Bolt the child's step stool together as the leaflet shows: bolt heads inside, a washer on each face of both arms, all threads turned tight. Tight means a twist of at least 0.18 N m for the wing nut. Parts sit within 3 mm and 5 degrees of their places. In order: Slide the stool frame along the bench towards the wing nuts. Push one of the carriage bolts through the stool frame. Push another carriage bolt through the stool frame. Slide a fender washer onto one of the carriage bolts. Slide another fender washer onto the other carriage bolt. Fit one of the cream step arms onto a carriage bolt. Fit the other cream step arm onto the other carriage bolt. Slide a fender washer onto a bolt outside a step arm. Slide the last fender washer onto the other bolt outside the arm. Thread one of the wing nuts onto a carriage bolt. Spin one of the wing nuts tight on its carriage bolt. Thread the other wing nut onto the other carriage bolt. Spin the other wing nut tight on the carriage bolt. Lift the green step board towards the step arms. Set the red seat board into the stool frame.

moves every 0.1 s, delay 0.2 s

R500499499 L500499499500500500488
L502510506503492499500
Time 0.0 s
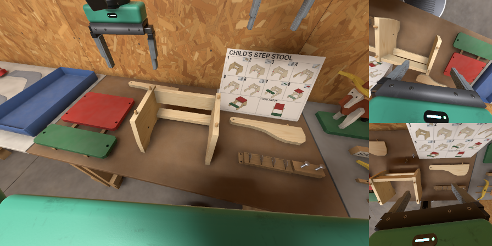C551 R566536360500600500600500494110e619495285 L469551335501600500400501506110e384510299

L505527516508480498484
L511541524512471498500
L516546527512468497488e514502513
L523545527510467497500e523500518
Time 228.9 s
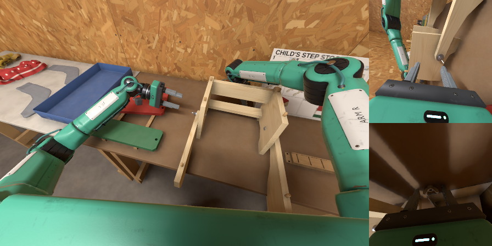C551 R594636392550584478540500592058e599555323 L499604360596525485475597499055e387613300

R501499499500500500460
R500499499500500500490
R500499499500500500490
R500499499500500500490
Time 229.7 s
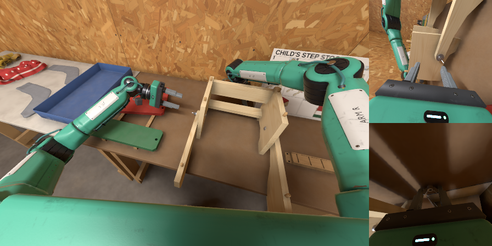C551 R594636392550584478540500592039e599555323 L499604360596525485475597499055e387613300

hold
hold
hold
hold
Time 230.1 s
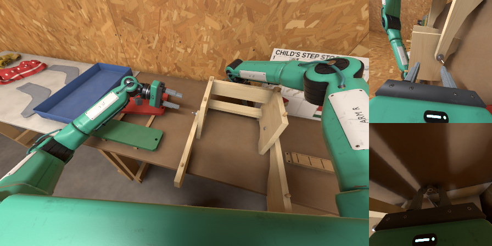C551 R594636392550584478540500592039e599555323 L499604360596525485475597499055e387613300

hold
hold
hold
hold
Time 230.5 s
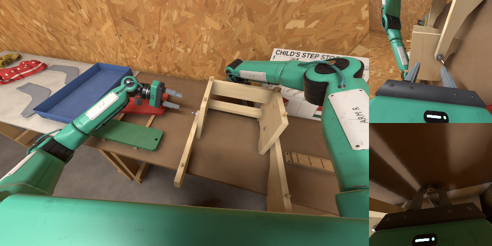C551 R594636392550584478540500592039e599555323 L499604360596525485475597499055e387613300

R501485499 L500480488
R500469499 L499460477
R498454498502498503500 L498450470
R495448497504496507500 L498450470e485479503
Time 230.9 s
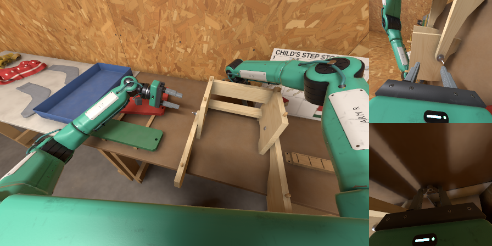C551 R594630392550584478540500592039e600551322 L499597355596525485475597499055e385610299

R490446498508492514500 L498450471e487478504
R482449499512487520500 L499455473e491481504
R476450499515485524500 L500470482e496489503
R472452499516484525500 L500488492e500496502
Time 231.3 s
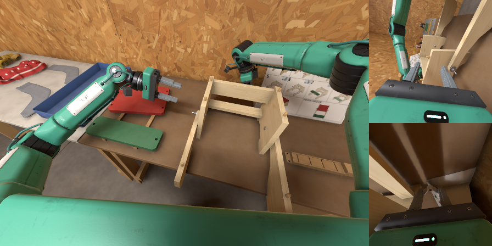C551 R591612392539591489532497595039e613537315 L498579345596525485474597499055e379601300

R468454499517484524500
R466455499518484523500
R463455497519485523500e528499476
R461455495519485523500
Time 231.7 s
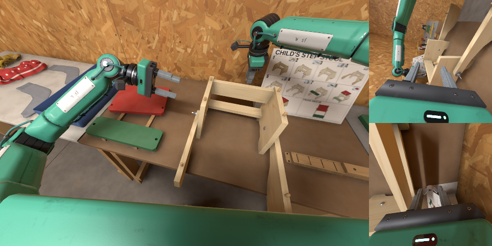C551 R578592392505598518512482598039e628532303 L498574342596525485475597499055e378600301

R459455494520484523500
R458455493521484522500
R457455490522485521500
R456455487522485520500
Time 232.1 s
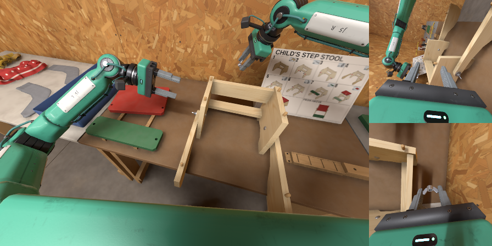C551 R562573390468586541501457590039e638534294 L498574342596525485475597499055e378600301

R457454482523485520500
R459455479523485520500e511516492
R464454473523485519500
R470456470522485517500
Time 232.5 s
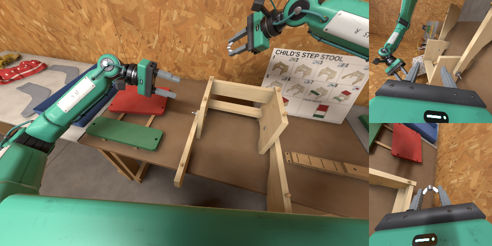C551 R544554384437556554499430572039e644540290 L498574342596525485475597499055e378600301

R483472479515490511500
R494490492
hold
hold
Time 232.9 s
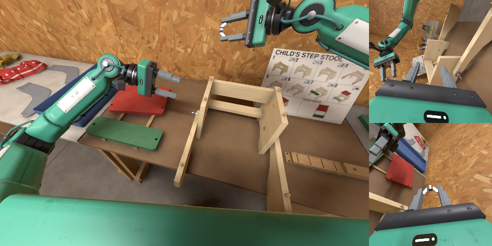C551 R534540375420529553504415552039e647546288 L498574342596525485475597499055e378600301

hold
hold
hold
hold
